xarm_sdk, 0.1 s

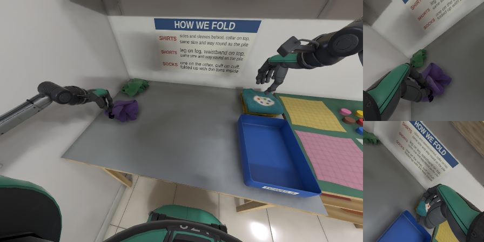R 542 -216 278, 10 1 -100, 97 22 10, 40, tips 15 19 124, 21 74 125, 4 74 125, -13 75 122, -28 76 109. L 506 426 128, 14 -1 -99, -99 1 -14, 0, tips 16 -33 125, 22 -47 125, 8 -48 126, -13 -47 122, -28 -49 109. Base. Head 9 43. Camera 129 13 526, 64 11 -76, 15 -99 -2
right.set_servo_cartesian([541.7, -216.3, 277.7, 174.3, 0.4, 102.5])
right.set_gripper_position(354)
right.move_thumb(15.1, 19.3, 124.3)
right.move_index(21.0, 74.2, 125.2)
right.move_middle(4.0, 74.3, 124.9)
right.move_ring(-12.6, 75.0, 122.0)
right.move_little(-27.8, 76.5, 109.3)
left.set_servo_cartesian([506.4, 426.1, 128.4, -171.8, -0.6, -90.7])
left.set_gripper_position(0)
left.move_thumb(15.9, -33.0, 125.1)
left.move_index(21.8, -47.5, 124.6)
left.move_middle(7.6, -48.1, 125.8)
left.move_ring(-12.8, -47.1, 122.0)
left.move_little(-27.7, -48.8, 109.2)
base.move(0.0, 0.0, 0.0)
head.move(8.7, 43.0)

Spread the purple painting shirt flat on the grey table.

right.set_servo_cartesian([541.7, -216.3, 277.6, 174.3, 0.4, 102.5])
right.set_gripper_position(355)
right.move_thumb(15.1, 19.1, 124.3)
right.move_middle(4.0, 73.5, 124.8)
right.move_ring(-12.6, 75.1, 122.0)
right.move_little(-27.7, 75.8, 109.3)
left.set_servo_cartesian([508.9, 404.7, 172.6, -171.0, -0.4, -92.7])
left.move_thumb(19.0, -70.0, 108.5)
left.move_index(19.0, -31.1, 116.2)
left.move_middle(5.3, -38.3, 120.4)
left.move_ring(-12.8, -47.0, 122.0)
left.move_little(-27.7, -48.7, 109.2)
base.move(0.1, 0.0, 0.0)
head.move(8.5, 43.0)
